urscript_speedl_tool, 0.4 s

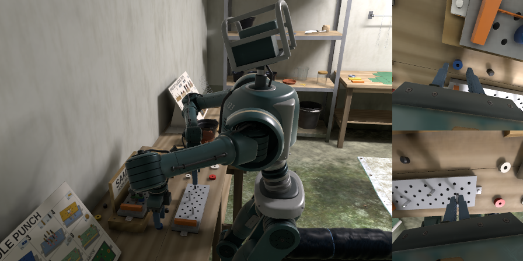R -21 708 1102, 1 100 1, 1 -1 100, 7. L -149 745 907, 0 100 -1, 19 1 98, 43. Base. Camera 781, -1 40 92, 100 2 0

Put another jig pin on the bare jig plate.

speedl(in_tool([-0.007, -0.014, 0.011, -0.01, 0.01, 0.00]), a=5) # right
rq_move(255) # right
speedl(in_tool([0.000, 0.000, 0.000, 0.00, 0.00, 0.00]), a=5) # left
rq_move(156) # left
set_base([0.000, 0.000, 0.000])
